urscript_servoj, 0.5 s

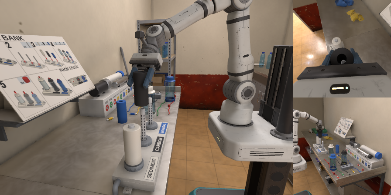R joints -16 4 113 -127 -44 -85, 517 262 283, 27 65 -71, 93 -38 0, 53. Torso joints 495. Base. Camera 431 832 413, 9 -95 -30, -100 -9 -3
servoj([-0.2827, 0.0765, 1.9806, -2.2182, -0.7664, -1.4910])
rq_move(132)
set_torso([0.495])
set_base([0.000, 0.000, 0.0000])

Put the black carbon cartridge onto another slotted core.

servoj([-0.2951, 0.0834, 1.9804, -2.2122, -0.7619, -1.4975])
rq_move(155)
